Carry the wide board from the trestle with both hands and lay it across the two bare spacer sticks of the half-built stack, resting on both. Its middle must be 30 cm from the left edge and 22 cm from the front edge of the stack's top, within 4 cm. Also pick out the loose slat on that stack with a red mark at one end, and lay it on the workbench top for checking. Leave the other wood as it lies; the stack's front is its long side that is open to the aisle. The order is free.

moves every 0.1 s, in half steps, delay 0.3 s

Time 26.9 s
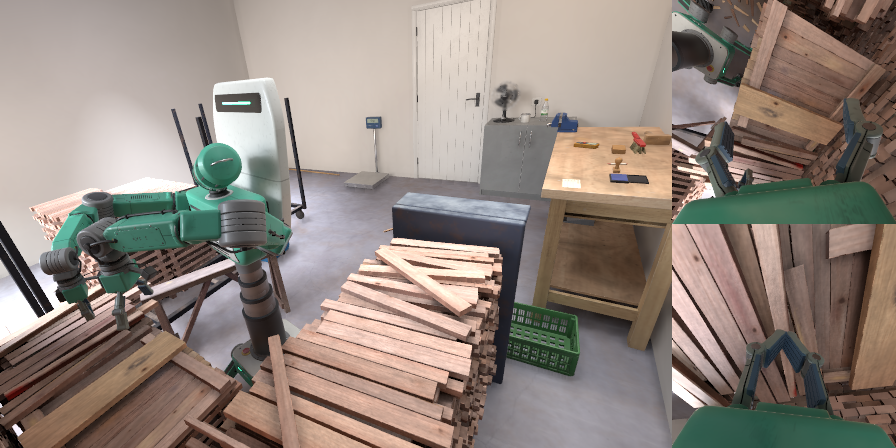C526 R278666465500600499557500418000e261599548 L360629419500600500508500400116e445573415

R479542478500470500540
R476548475500468500540
R479548478500468500519
R484546484499476502500
R491542490499484502500
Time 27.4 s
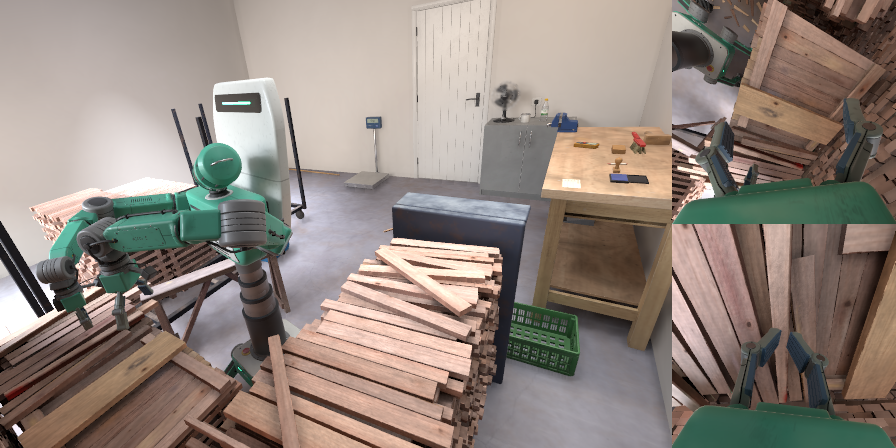C526 R275673462500600500569500428024e262605545 L359629419500600500508500400116e445573415

R497538495
R500534500
R500528503
R502518501
hold
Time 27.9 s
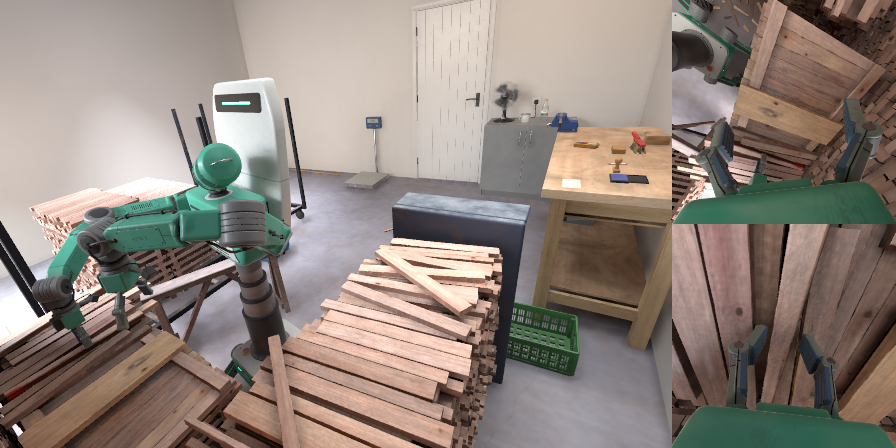C526 R271686457501600500582500443042e263613540 L359629419500600500508500400116e445573415

R503500503
hold
R502498501500500500460
R502498501500500500460
R502498501500500500460
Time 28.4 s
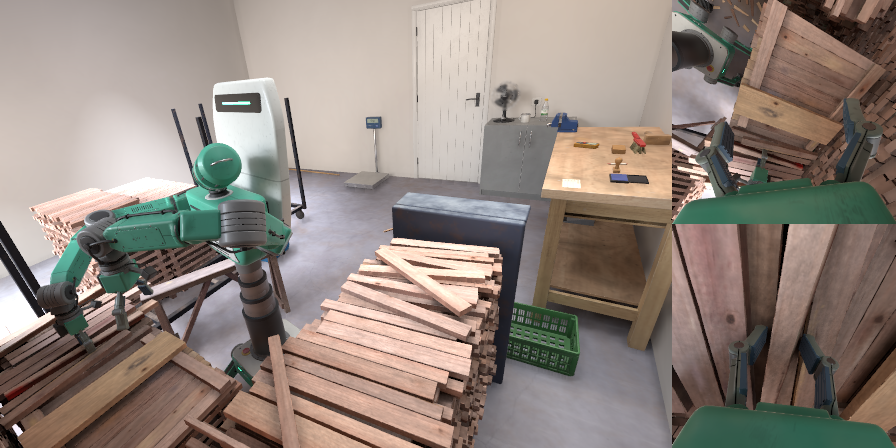C526 R271691457500600500582500443042e263616540 L360629419500600500508500400116e445573415

R502498501500500500460
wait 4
R502488504
R503474505
R505454507
R508440509500502500500
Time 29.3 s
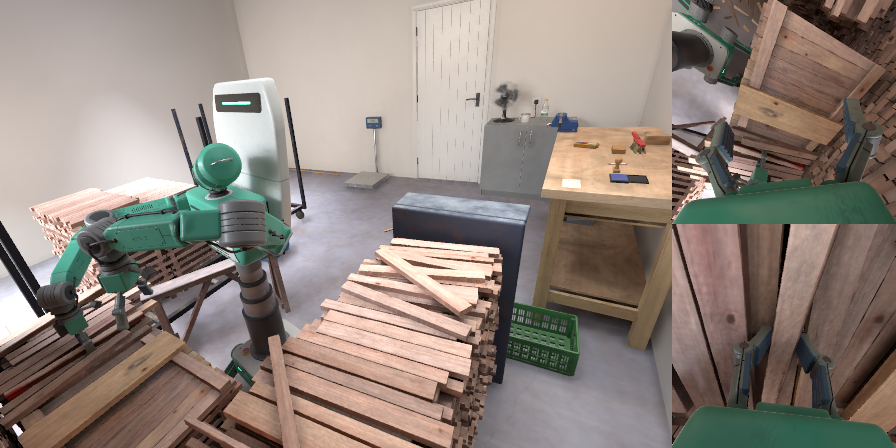C526 R271691457500600500582500443030e263616540 L359629419500600500508500400116e445573415

R510430516500508500500
R516428524500516500500
R521434522500526500500
R519444518500536500500
R519452511501544498500
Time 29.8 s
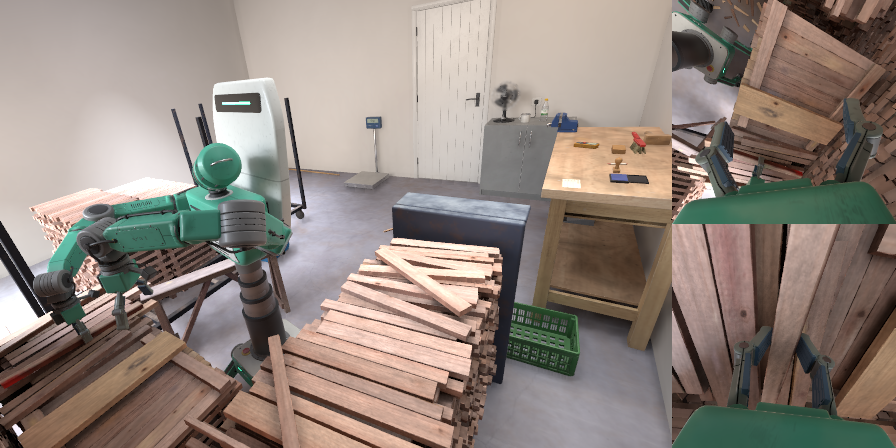C526 R272679459500600500580500440030e262609543 L359629419500600500508500400116e445573415

R518458507501550498500
R519460505500552500500
R517460504500550500500
R517460504500550500500
R517460504500550500500
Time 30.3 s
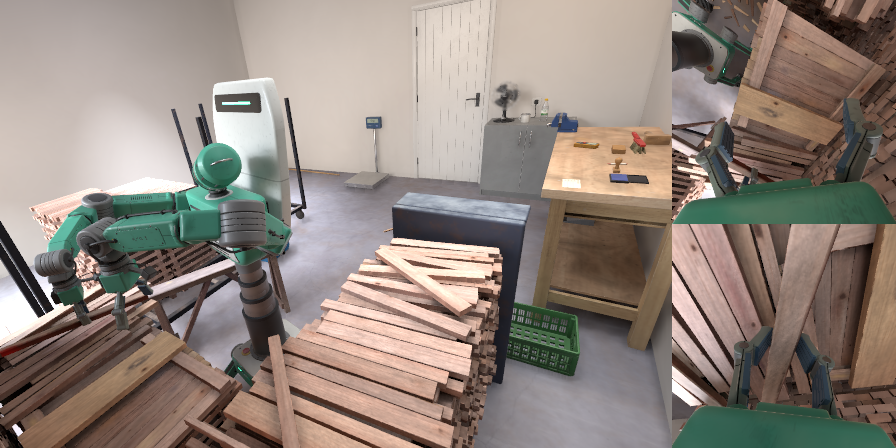C526 R277665463501600500554500416030e262599547 L359629419500600500508500400116e445573415

R519462505500550500500
R519462505500550500500
R519460505500550500500
R519460505501550498500
R517460504501550498500
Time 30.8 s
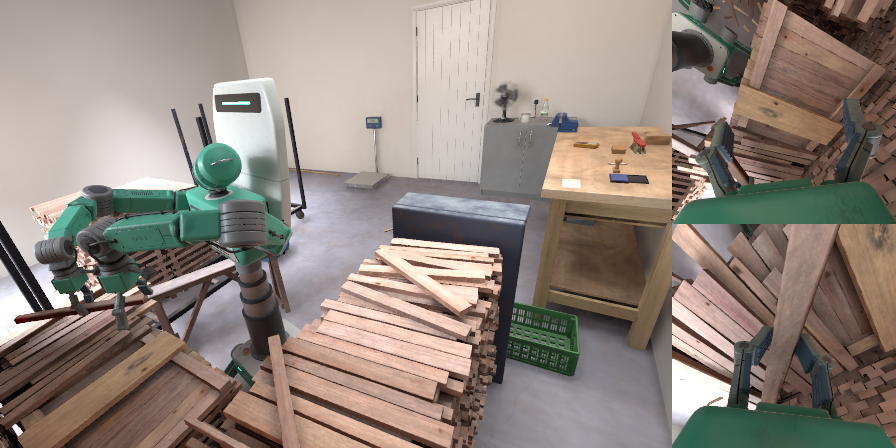C526 R281655464500600500508500400030e264592547 L359629419500600500508500400116e445573415

R517460504500550500500
R517460504500550500500
R518460507500550500500
R518460507500550500500
R517462504500548500500
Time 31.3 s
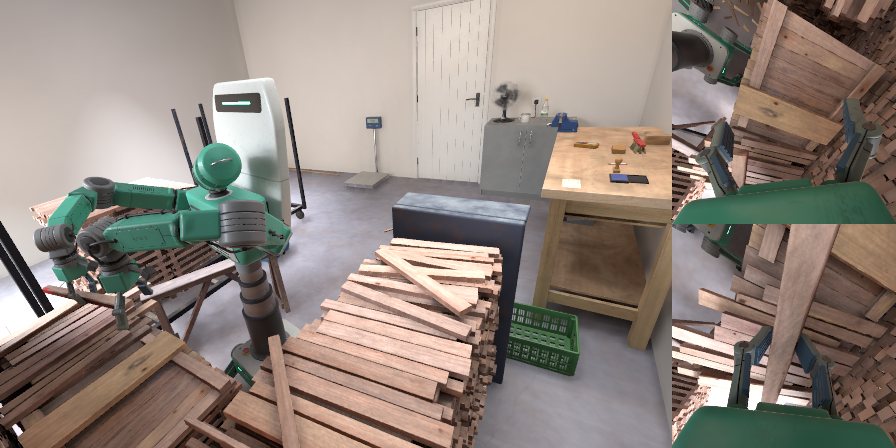C526 R286645465500600500461500408030e267584548 L359629419500600500508500400116e445573415

R513470503500538500500
R510478503500524500500
R506488502500512500500
R503494503
hold
